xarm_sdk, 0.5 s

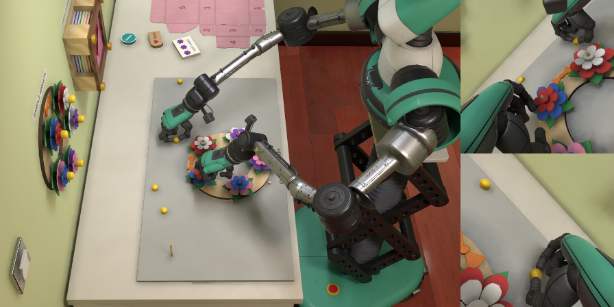R 638 -84 12, 0 1 -100, 97 26 0, 6, tips 17 31 107, 18 61 108, 6 44 71, -10 40 63, -22 39 57. L 516 98 66, 0 0 -100, -98 19 0, 16, tips 17 -25 106, 17 -69 108, 6 -43 74, -10 -40 66, -21 -39 60. Base. Camera 521 1194 1491, -3 -64 -77, -100 1 2
right.set_servo_cartesian([638.1, -83.6, 12.5, 179.8, -0.4, 104.9])
right.set_gripper_position(51)
right.move_thumb(17.3, 31.3, 106.5)
right.move_index(17.9, 60.6, 108.4)
right.move_middle(6.5, 43.6, 70.6)
right.move_ring(-9.6, 40.2, 62.9)
right.move_little(-21.6, 39.4, 57.0)
left.set_servo_cartesian([515.9, 98.3, 65.6, 179.8, 0.2, -101.0])
left.set_gripper_position(139)
left.move_thumb(17.2, -25.3, 106.3)
left.move_index(17.1, -68.6, 107.8)
left.move_middle(5.9, -43.5, 74.2)
left.move_ring(-9.6, -40.3, 66.4)
left.move_little(-21.2, -39.2, 59.7)
base.move(0.0, 0.0, 0.0)

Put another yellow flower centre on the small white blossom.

right.set_servo_cartesian([638.3, -83.4, 12.1, 179.8, -0.4, 104.9])
right.set_gripper_position(32)
right.move_thumb(17.4, 32.2, 105.9)
right.move_index(18.9, 57.6, 106.3)
right.move_middle(6.4, 43.6, 69.3)
right.move_ring(-9.6, 41.1, 62.3)
right.move_little(-20.6, 40.2, 56.1)
left.set_servo_cartesian([619.7, 159.6, 44.7, 179.9, 0.2, -98.0])
left.set_gripper_position(141)
left.move_thumb(17.1, -25.1, 106.3)
left.move_index(17.0, -68.6, 107.8)
left.move_middle(5.8, -43.4, 73.5)
left.move_ring(-10.5, -40.4, 65.6)
left.move_little(-20.4, -39.2, 59.3)
base.move(0.0, -0.1, 0.0)
